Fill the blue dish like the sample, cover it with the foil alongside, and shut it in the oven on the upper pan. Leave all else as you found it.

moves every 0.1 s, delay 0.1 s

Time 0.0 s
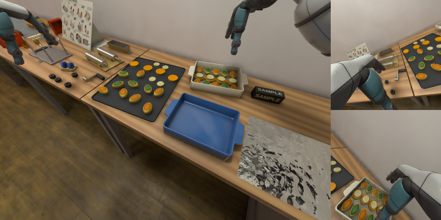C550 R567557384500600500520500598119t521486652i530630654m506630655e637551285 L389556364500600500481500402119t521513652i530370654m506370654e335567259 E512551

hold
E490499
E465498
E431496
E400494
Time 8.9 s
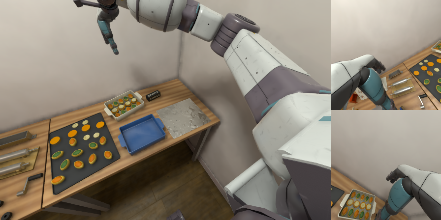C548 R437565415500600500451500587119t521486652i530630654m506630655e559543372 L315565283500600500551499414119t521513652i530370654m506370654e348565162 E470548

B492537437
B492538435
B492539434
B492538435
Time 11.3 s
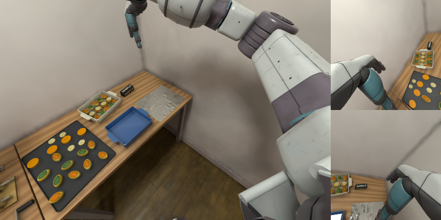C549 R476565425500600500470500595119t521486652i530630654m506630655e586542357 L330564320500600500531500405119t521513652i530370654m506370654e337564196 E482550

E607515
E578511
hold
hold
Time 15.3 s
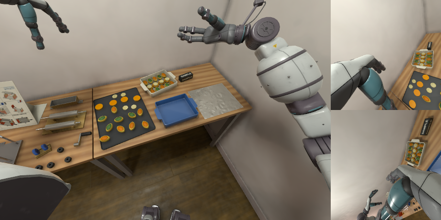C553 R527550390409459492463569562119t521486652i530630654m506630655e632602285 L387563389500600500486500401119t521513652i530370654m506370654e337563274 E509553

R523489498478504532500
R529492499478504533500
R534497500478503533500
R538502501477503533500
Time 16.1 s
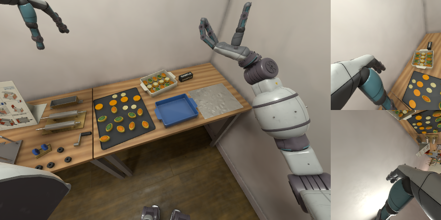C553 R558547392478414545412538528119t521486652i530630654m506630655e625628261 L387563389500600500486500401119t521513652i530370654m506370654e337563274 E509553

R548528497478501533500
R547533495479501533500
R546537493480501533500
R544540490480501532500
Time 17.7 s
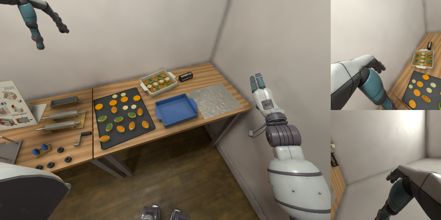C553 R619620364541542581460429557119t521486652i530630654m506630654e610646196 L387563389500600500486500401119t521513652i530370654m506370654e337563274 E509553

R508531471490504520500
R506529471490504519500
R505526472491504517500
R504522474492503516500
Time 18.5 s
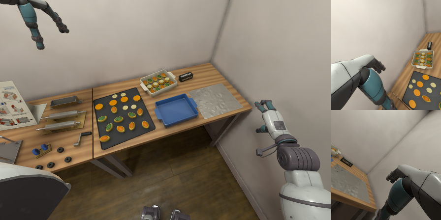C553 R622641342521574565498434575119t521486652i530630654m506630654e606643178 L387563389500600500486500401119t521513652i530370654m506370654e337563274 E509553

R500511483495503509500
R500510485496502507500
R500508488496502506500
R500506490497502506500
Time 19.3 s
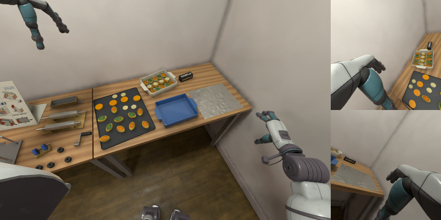C553 R622647332509583556514444581119t521486652i530630654m506630654e603641169 L387563389500600500486500401119t521513652i530370654m506370654e338563274 E509553

R500500500
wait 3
Ri498500500m500488500
Ri495500500m500459491
Ri493500499m501435465
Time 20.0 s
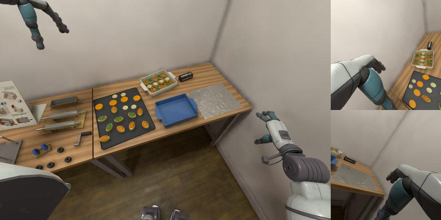C553 R622647332509583556514444581119t521486652i529630654m506627655e603641169 L387563389500600500486500401119t521513652i530370654m506370654e337563274 E509553

Ri494500499m502444445
Rm499470457
Ri497502499m501490475
Ri499501500
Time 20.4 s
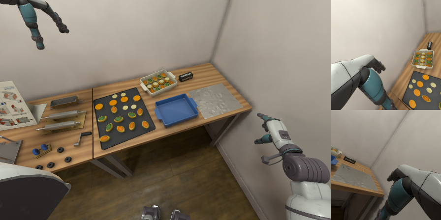C553 R622647332509583556514444581086t521486652i523629653m507557603e603641169 L387563389500600500486500401119t521513652i530370654m506370654e337563274 E509553

Rm501499495
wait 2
Rm500500499
Li501500500
Li502500500m501500500
Li503500500m502500500
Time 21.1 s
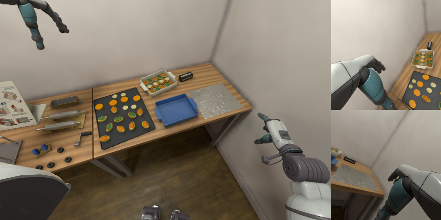C553 R622647332509583556514444581086t521486652i522630653m509554593e603641169 L387563389500600500486500401119t521514652i530371654m506370654e337563274 E509553

Lm503500500
hold
hold
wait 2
L508513498500499500500t500498501i501505501m500502500
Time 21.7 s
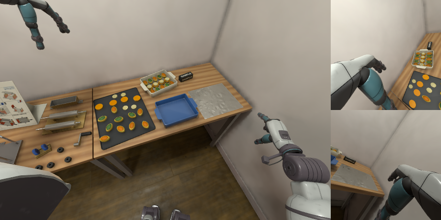C553 R622647332509583556514444581086t521486652i522630653m509554593e603641169 L387563389500600500486500401119t521514652i533371654m509370654e337563274 E509553

L517527496500498500500t500495501i501509501m500506500
L525539494500497500500t500491501i500510500m500509500
R500500500 L527543493501497500500t500489501i500510500m500510500
L529546493501497500500t500489501i500510500m500510500
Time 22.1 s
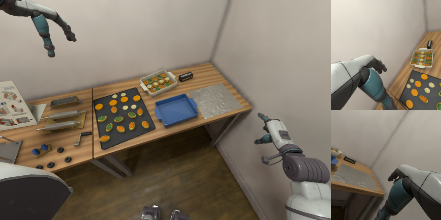C553 R622647332509583556514444581086t521486652i522630653m509554593e603641169 L393573388500600499488499401111t521509653i534380655m509376654e337565272 E509553

L529546493501496500500i500510500m500511500
L529546493500496500500i500510500m500511500
L529546493500497500500t500498498i500505500m500511500
L529546494500497500500t500495499i500505500m500505500
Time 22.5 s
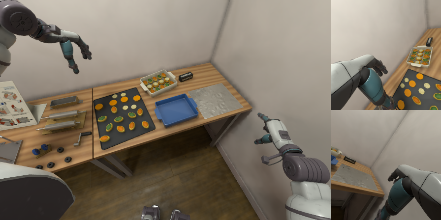C553 R622647332509583556514444581086t521486652i522630653m509554593e603641169 L405592385500600500493500400086t522498654i534393655m509390654e338572270 E509553

L529546493501497500500t500492499m500504500
L529546493501497500500t500495500i500501500m500501500
L529546493500497500500t500493500i500505500m500506499
L529546493500496500500t500499500i500501500m500501500
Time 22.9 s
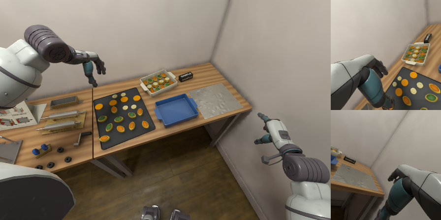C553 R622647332509583556514444581086t521486652i522630653m509554593e603641169 L417612382500600501498501400073t522491653i534397655m509396654e342584271 E509553

L529546493501496500500t500499500
L529546493501497500500t500499500i500498500
L529546493501497500500
L529546493500497500500i500499500
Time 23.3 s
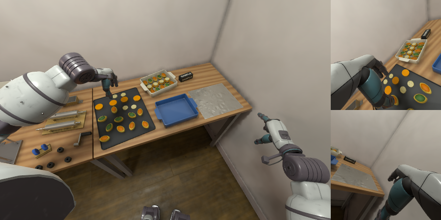C553 R622647332509583556514444582086t521486652i522630653m509554593e603641169 L430631379500600502503502400070t522488653i534399655m509398654e349599272 E509553

L530546493500497500500
L531544493501496500500
L532543492501496500500
L535538491501497500500
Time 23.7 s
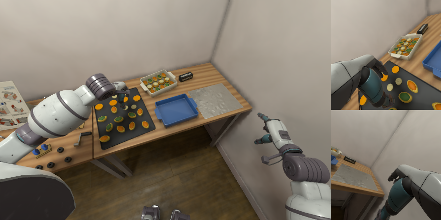C553 R622647332509583556514444582086t521486652i522630653m509554593e603641169 L442650376500600502508502400069t522487653i534398655m509397654e360614271 E509553

L536532491500497500500
L531523492
L522515494501498501500
L511507497
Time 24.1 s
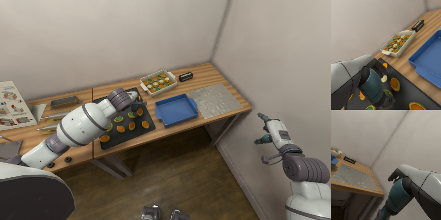C553 R621647332509583556514444581086t521486652i522630653m509554593e603641169 L456664372500600502512502401069t522487653i534398655m509397654e372627271 E509553

L504502499500500500500
hold
L499500500
hold
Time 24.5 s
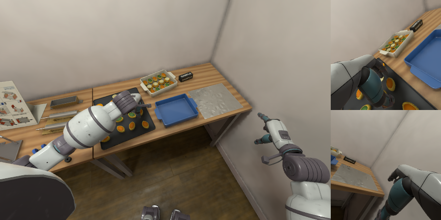C553 R622647332509583556514444581086t521486652i522630653m509554593e603641169 L459665372499600503513503401069t522487653i534398655m509397654e374629271 E509553

hold
L500505506500498500500
L501510511500496500500
L501514510e507505504
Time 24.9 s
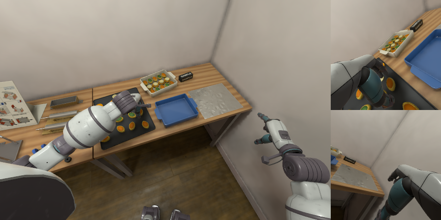C553 R622647332509583556514444581086t521486652i522630653m509554593e603641169 L459667373499600503515503401069t522487653i534398655m509397654e376631272 E509553

L500514506e503502501
L500514502e501502497
L500513500e502503496
L500509499500499500500e501502497
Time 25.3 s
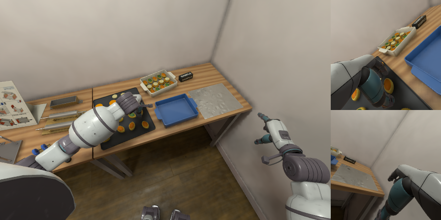C553 R622647332509583556514444581086t521486652i522630653m509554593e603641169 L459672375499600503517503401069t522487653i534398655m509397654e377631272 E509553

hold
L500499501
hold
hold
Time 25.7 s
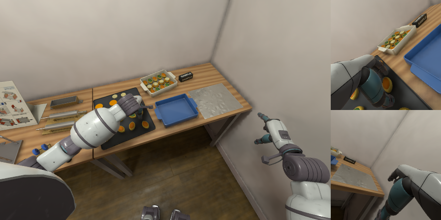C553 R622647332509583556514444581086t521486652i522630653m509554593e603641169 L459674375499600503517503402069t522487653i534398655m509397654e377632271 E509553

L500501500
L500503500
L500505500
L500505500
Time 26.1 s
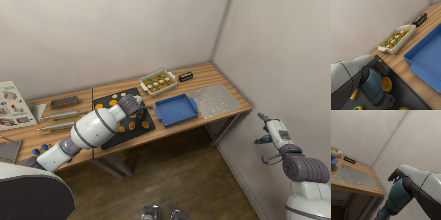C553 R622647332509583556514444581086t521486652i522630653m509554593e603641169 L459675375499600503517503402069t522487653i534398655m509397654e378632271 E509553

L500504500
L500504500
L500504500
L500504500
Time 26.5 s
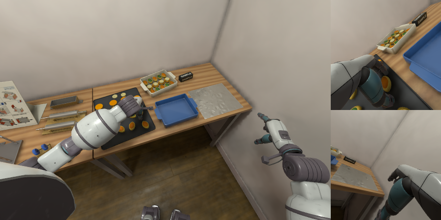C553 R622647332509583556514444581086t521486652i522630653m509554593e603641169 L459677375499600503517503402069t522487653i534398655m509397654e378632271 E509553

L500504500
L500504500
L500500500t500499500
hold
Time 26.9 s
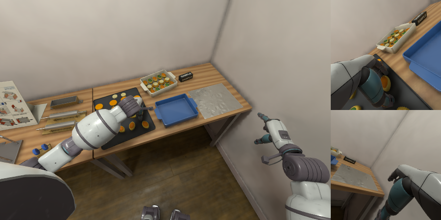C553 R622648332509583556514444581086t521486652i522630653m509554593e603641170 L459678375499600502517502402069t522487653i534398655m509397654e378633271 E509553

hold
hold
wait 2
Lt500497500i500503500m500503500
L499500500t500494500
